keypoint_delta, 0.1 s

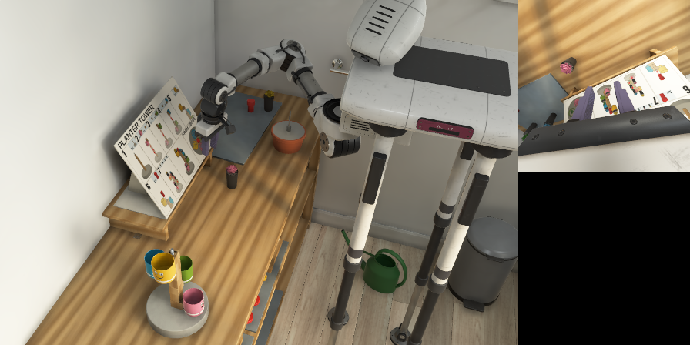R -118 1118 1403, -9 99 5, -52 -1 -85, 36. Base. Camera 2164, 2 66 75, 100 -4 0

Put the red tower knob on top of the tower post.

R510513555511500497499500506 B500500500
